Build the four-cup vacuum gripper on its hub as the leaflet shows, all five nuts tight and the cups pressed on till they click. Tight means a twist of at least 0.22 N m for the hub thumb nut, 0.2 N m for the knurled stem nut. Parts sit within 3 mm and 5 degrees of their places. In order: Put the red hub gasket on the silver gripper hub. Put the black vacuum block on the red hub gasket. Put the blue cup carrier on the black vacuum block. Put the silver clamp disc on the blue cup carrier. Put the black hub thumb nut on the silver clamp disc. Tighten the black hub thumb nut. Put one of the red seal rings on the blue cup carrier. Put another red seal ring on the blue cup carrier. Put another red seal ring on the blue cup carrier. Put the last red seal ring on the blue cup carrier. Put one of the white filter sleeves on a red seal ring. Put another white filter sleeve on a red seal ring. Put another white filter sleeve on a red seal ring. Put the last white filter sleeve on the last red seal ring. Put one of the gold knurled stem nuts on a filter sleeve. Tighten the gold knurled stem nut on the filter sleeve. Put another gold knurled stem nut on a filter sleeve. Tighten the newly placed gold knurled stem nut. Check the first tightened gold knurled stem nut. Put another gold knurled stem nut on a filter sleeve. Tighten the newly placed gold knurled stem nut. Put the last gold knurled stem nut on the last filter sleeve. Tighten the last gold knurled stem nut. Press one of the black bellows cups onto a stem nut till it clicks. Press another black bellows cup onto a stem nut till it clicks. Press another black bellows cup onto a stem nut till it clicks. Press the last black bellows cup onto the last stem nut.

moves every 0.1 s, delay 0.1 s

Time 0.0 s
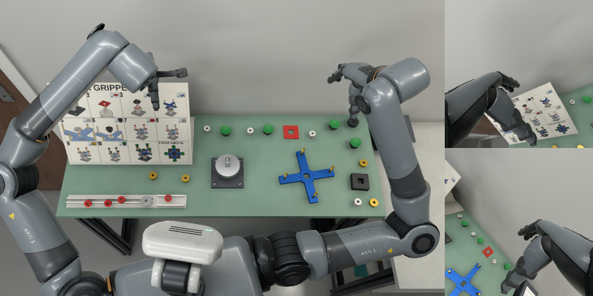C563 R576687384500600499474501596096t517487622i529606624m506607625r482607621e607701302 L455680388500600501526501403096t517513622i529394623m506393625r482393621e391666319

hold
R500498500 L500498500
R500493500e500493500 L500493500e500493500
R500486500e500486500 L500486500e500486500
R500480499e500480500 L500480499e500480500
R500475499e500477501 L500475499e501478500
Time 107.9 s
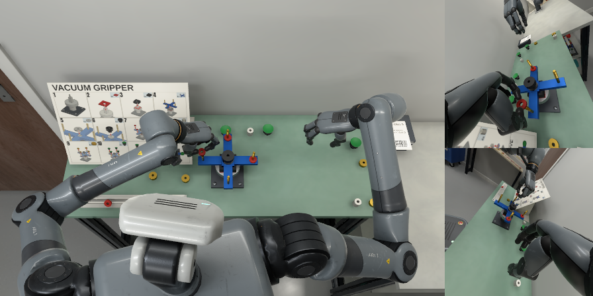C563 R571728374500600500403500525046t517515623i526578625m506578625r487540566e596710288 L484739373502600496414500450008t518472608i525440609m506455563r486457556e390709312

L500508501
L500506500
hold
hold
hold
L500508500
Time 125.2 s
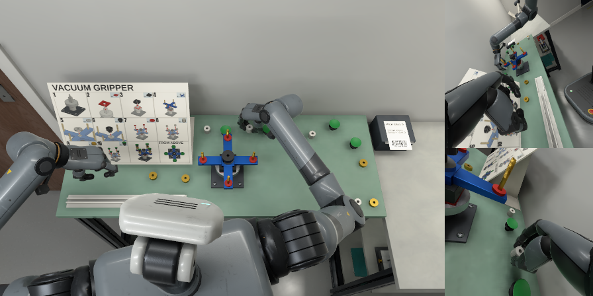C563 R522767408500600500413500548013t517532624i525564624m506559625r487540561e578723317 L414729348500600500406500465013t517474608i526433609m506456575r487459566e356687260

R486443487500494500500t501510497i500495499r500501497
R481442482500494500500t501511497m500494498
R477445478499493500500t501512496i500494498m500493497r500501498
R474449476499493500500t501513496r500501498
R473457475499495500500
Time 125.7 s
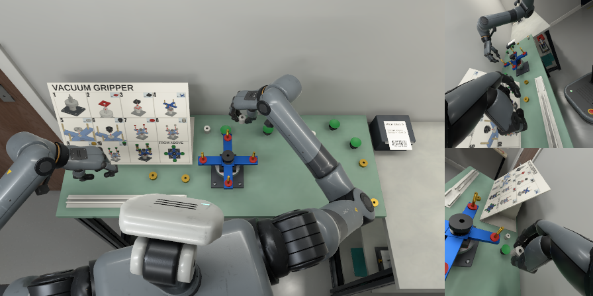C563 R511737398500600501407500538012t517533623i525564624m506559625r487542557e582717321 L414729348500600500406500466013t517474608i526433609m506456575r487459566e356687260

R474469476499496500500r500501499
R479485481500497501500
R486500487500498501500t501510497i500495499m500494498
R493510493t501509498m500495498
R498513498t500508498i500496499
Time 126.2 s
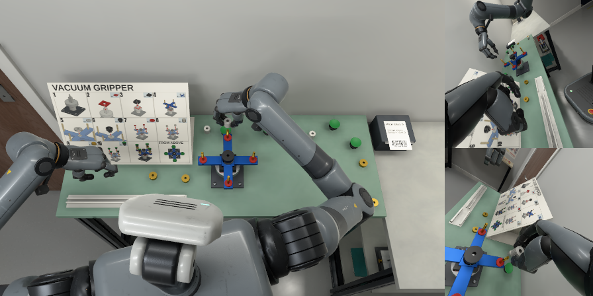C563 R502731389499600501406499534013t517532623i525564624m506559625r486543556e581717322 L414729348500600500406500465013t517474608i526433609m506456575r487459566e356687260

R500509500
R500504500
hold
hold
hold
R502504500
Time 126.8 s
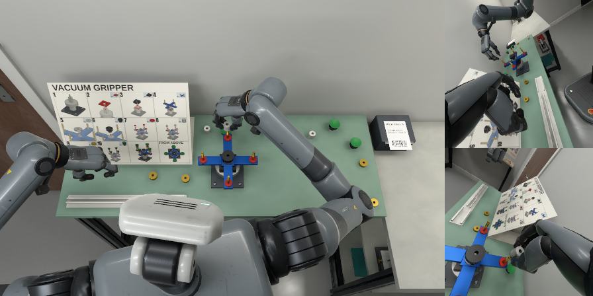C563 R502734389499600500406499534013t517532624i525564624m506559625r486543556e581718321 L414729348500600500406500465013t517474608i526433609m506456575r487459566e356687260

R503508500
R502510500
R500509500
R500505500
hold
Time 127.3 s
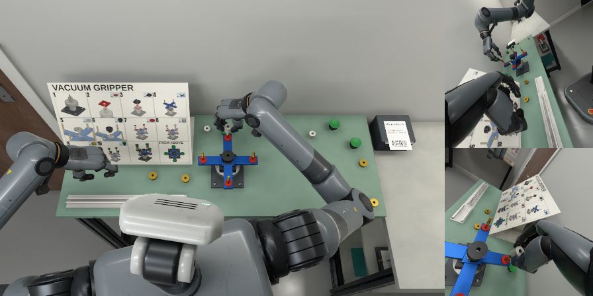C563 R503738389499600500406499534013t517532624i525564624m506559625r486543556e581719319 L414729348500600500406500465013t517474608i526433609m506456575r487459566e356687260

hold
R500507500
R500515500
R500520500
R500522500
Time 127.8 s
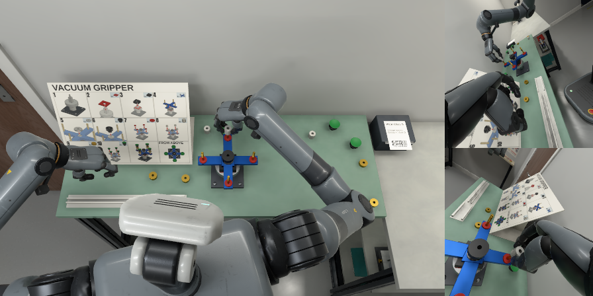C563 R503742389499600500406499534013t517532624i525564624m506559625r486543556e581720318 L414729348500600500406500465013t517474608i526433609m506456575r487459566e356687260

R500518500
R500511500t501507498i500497499m500496498
R500505500t500502500i500499500m500499500
Rt500499500i500501500m500501500
Rt500499500m500502500
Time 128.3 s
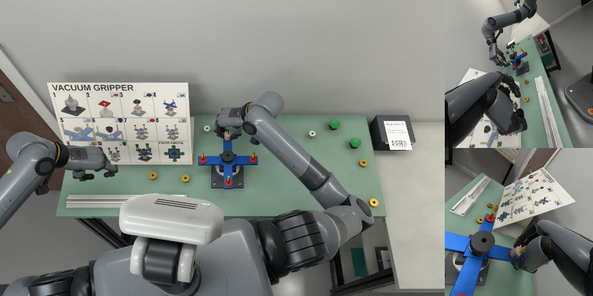C563 R503749390499600500406499534014t517531624i525564624m506559625r486543556e581721316 L414729348500600500406500465013t517474608i526433609m506456575r487459566e356687260

Rt500498500i500502500m500502500
Rt500498500i500503500m500503500
Rt500496500i500505500m500504500
Ri500503500m500506500r500499502
Ri500501500r500499505
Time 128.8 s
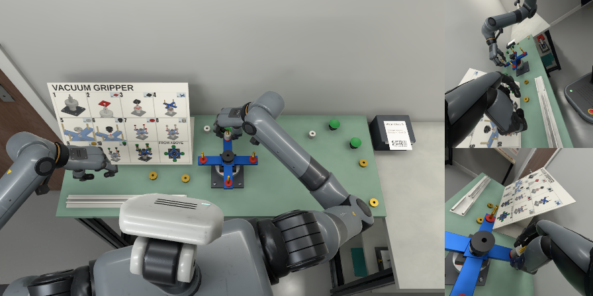C563 R503749390499600500406499534022t517528624i525569624m506564625r486543556e581721316 L414729348500600500406500465013t517474608i526433609m506456575r487459566e356687260

Ri500498501r500499505
Rr500499505
Ri500499500r500499505
Rr500499505
hold
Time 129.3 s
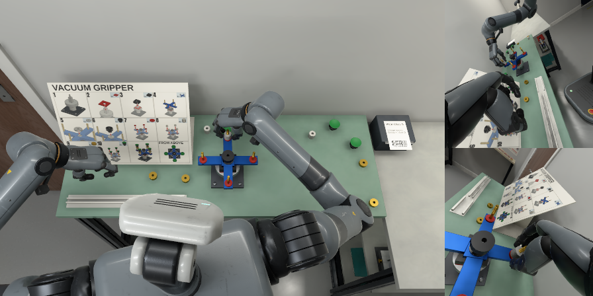C563 R503749390499600500406499534025t517526624i525567625m506567625r487540564e581721316 L414729348500600500406500465013t517474608i526433609m506456575r487459566e356687260

hold
R500487500
R500474500t500497500i500502500m500502500e499496507
R501466499t500495500i500504500m500505500e500494510
R504465497500499500500e503492510
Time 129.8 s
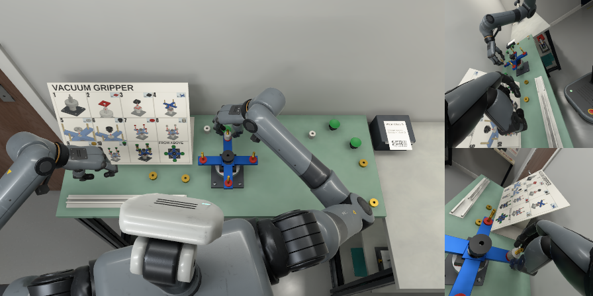C563 R503742390499600500406499534027t517525624i525569625m506568625r487540567e581719318 L414729348500600500406500466013t517474608i526433609m506456575r487459566e356687260

R517472491500497500500e510491499
R533482485499494500500i500501500e516492484
R548492478499491500500e520493469
R558500473499489499500e520494460
R562506471499487499500
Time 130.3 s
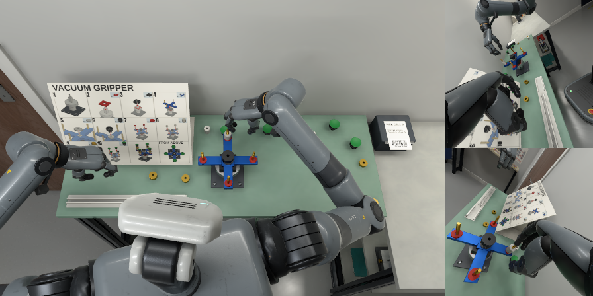C563 R519731382499600501403499524034t517521624i526572625m506572625r487540567e589715307 L414729348500600500406500465013t517474608i526433609m506456575r487459566e356687260

R562509471499485499500
R561511471499484499500
R561513472499484500500
R561516472499483500500e512485470
R561518472499483499500e518471473
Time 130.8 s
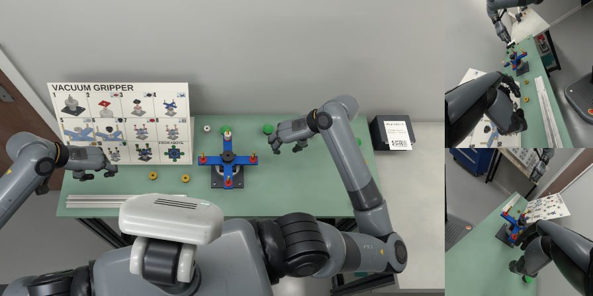C563 R552736368499600501400499497034t517521624i526572625m506572625r487540567e595711288 L414729348500600500406500465013t517474608i526433609m506456575r487459566e356687260

R561519472499483499500e520464476
R560520472499483499500e518462481
R559523473499484499500e515463486
R558525474499485499500e512464490
R556529475499486499500e507476495
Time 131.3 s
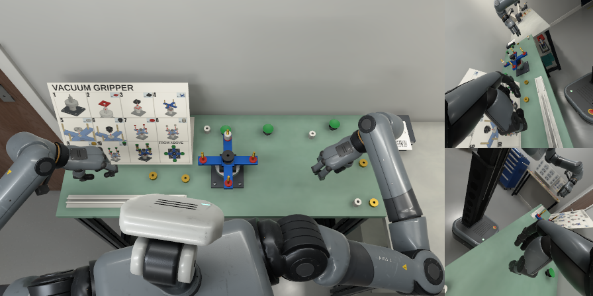C563 R585747353499600500406499467034t517521624i526572625m506572625r487540567e604692278 L414729348500600500406500465013t517474608i526433609m506456575r487459566e356687260

R553533476500488499500e503490499
R543536480500490499500
R531538485499493499500
R516531493499496499500
R505521498
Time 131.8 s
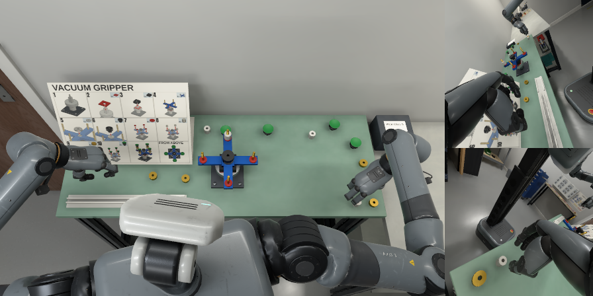C563 R607766343499600500413499450034t517521624i526572625m506572625r487540567e604693280 L414729348500600500406500465013t517474608i526433609m506456575r487459566e356687260

R500511500
hold
R500501500
hold
hold
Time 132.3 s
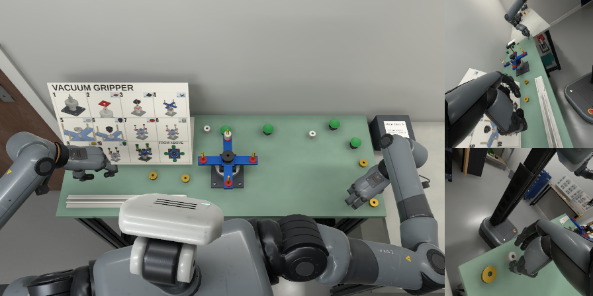C563 R608770343500600499414500449034t517521624i526572625m506572625r487540567e604694281 L414729348500600500406500465013t517474608i526433609m506456575r487459566e356687260

hold
R499509500
R499517499501500500500t500504500i500498500m500496500
R500517500t500506500i500495500m500494500
R500512500t500506500
R500507500t500505500i500495500m500494500
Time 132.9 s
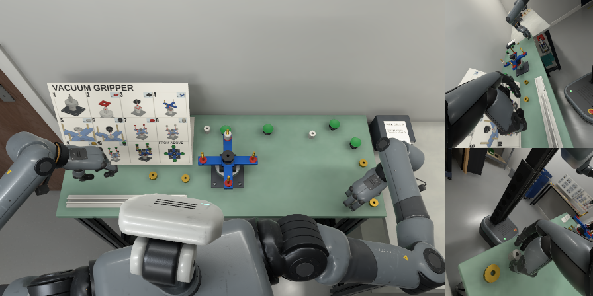C563 R608776343500600500414500449027t517525624i526569625m506568625r487540567e603697282 L414729348500600500406500465013t517474608i526433609m506456575r487459566e356687260

Rt500504500i500495500m500494500
Rt500504500i500495500m500494500
Rt500505500i500495500m500494500
Rt500501500i500499500m500494500
Rm500496500
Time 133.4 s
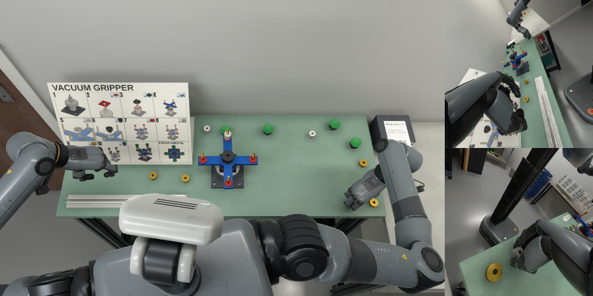C563 R608777343500600500414500449015t517530624i525563625m506560625r487540567e603697282 L414729348500600500406500465013t517474608i526433609m506456575r487459566e356687260

Rt500506498i500497499m500498498
Rt501512497i500495499m500497498r500500497
Rt500509498i500497499m500498498
Rt501508498i500496499m500497498r500500497
R499498500t501509498i500495499m500495498r500500497
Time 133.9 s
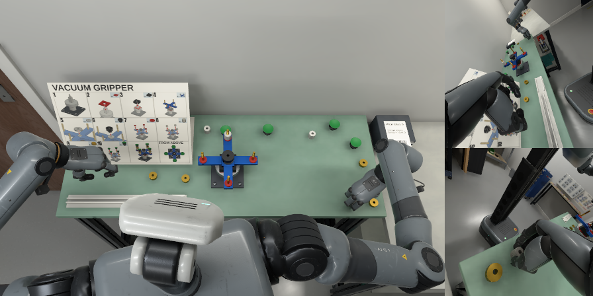C563 R608777343500600500414500449014t517531624i525563625m506560625r487540564e603697282 L414729348500600500406500465013t517474608i526433609m506456575r487459566e356687260

R498488500r500500497
R495475501r500500497
R481463504t501509497r500500497
R465457507
R452459511t501511497i499494498r500501497e503489495
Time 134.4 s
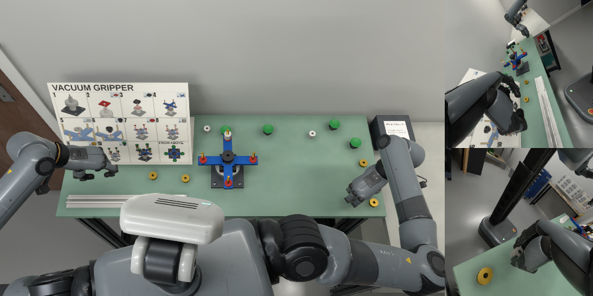C563 R602765344500600501414500449013t517531624i525563625m506559625r487540560e604692278 L414729348500600500406500466013t517474608i526433609m506456575r487459566e356687260

R444465513t501513496i499493497m500494497e503492502
R440471513
R438473514r500501499
R436476514
R435478515r500502499
